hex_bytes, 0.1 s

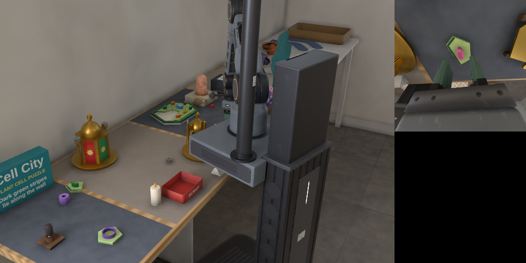R 153 820 1763, 0 100 0, 40 0 92, 39. Base. Camera 1693, 0 45 89, 100 0 0

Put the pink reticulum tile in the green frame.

8017FE8A68037FF7E996D800800800
